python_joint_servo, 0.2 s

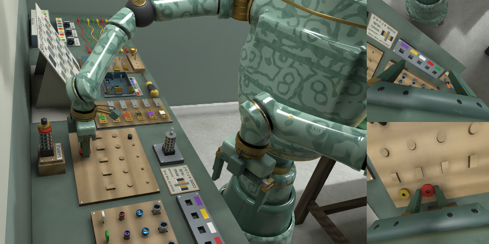R joints 83 41 -115 65 114 -66 66, 527 -356 14, -1 -1 -100, 40 92 -1, 33. L joints 85 29 -96 109 109 -99 111, 407 91 145, 0 0 -100, 1 100 0, 110. Torso joints 379. Base. Camera 935 341 688, -64 -53 -56, -71 69 15
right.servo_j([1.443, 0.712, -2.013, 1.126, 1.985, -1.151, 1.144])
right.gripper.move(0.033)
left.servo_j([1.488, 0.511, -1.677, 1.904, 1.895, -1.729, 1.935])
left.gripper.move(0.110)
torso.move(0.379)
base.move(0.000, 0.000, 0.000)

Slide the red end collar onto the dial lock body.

right.servo_j([1.454, 0.719, -2.014, 1.141, 1.985, -1.159, 1.154])
right.gripper.move(0.000)
